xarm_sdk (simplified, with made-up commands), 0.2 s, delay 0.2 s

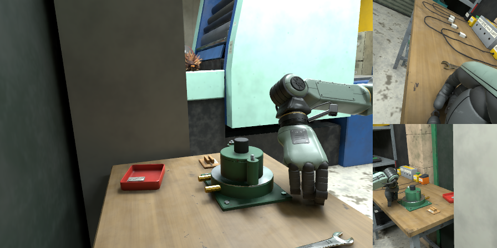R 557 181 817, -10 4 -99, 39 92 0, 5, tips 23 39 128, 24 73 130, 8 52 90, -13 48 79. Camera 896 643 1110, -14 -97 -21, -99 15 -5
arm.set_servo_cartesian([557.4, 180.6, 816.6, -179.9, -6.0, 157.1])
arm.set_gripper_position(36)
arm.move_thumb(22.5, 38.5, 128.3)
arm.move_index(24.3, 72.8, 130.0)
arm.move_middle(8.3, 52.1, 89.6)
arm.move_ring(-13.5, 48.2, 79.4)

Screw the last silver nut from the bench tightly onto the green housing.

arm.set_servo_cartesian([557.0, 180.5, 814.9, -179.8, -6.1, 157.1])
arm.set_gripper_position(3)
arm.move_thumb(21.6, 43.2, 128.3)
arm.move_index(24.4, 65.2, 130.3)
arm.move_middle(8.3, 52.1, 89.7)
arm.move_ring(-13.5, 48.1, 79.5)
